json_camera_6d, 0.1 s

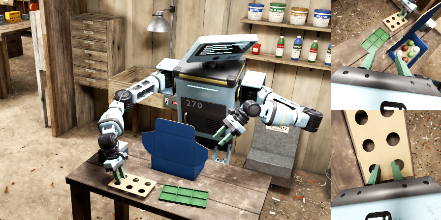R -212 335 1715, 27 93 26, -42 36 -84, 29. L 246 138 1648, -71 70 11, -27 -41 87, 55. Base. Camera 1032, 4 -91 -40
{"right": {"position": [-0.212, 0.335, 1.715], "rotation": [0.868, -0.121, -0.482, -0.415, 0.357, -0.837], "gripper": 0.029}, "left": {"position": [0.246, 0.138, 1.648], "rotation": [-0.654, -0.589, -0.475, -0.268, -0.407, 0.873], "gripper": 0.055}, "base": [0.000, 0.000, 0.000]}

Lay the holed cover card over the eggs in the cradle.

{"right": {"position": [-0.212, 0.325, 1.711], "rotation": [0.867, -0.120, -0.483, -0.417, 0.356, -0.837], "gripper": 0.025}, "left": {"position": [0.246, 0.138, 1.648], "rotation": [-0.654, -0.588, -0.476, -0.267, -0.409, 0.873], "gripper": 0.055}, "base": [0.000, 0.000, 0.000]}
